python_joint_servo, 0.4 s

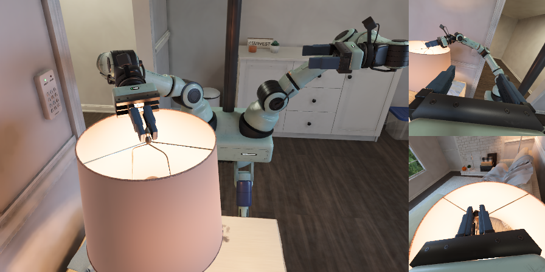R joints 50 43 93 80 112 -38 4, 587 -178 1203, 82 43 -39, 47 -88 0, 14. L joints -77 -29 -70 90 38 91 98, 270 207 1287, -4 -100 -7, -100 4 6, 94. Torso joints 317. Camera 1123 -27 1511, -86 -5 -50, -7 100 1
right.servo_j([0.866, 0.743, 1.628, 1.396, 1.962, -0.672, 0.070])
right.gripper.move(0.014)
left.servo_j([-1.351, -0.507, -1.221, 1.579, 0.664, 1.587, 1.707])
left.gripper.move(0.094)
torso.move(0.317)

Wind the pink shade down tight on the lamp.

right.servo_j([0.556, 0.427, 1.142, 1.564, 1.371, -0.784, 1.201])
right.gripper.move(0.010)
left.servo_j([-1.357, -0.505, -1.226, 1.576, 0.664, 1.587, 1.707])
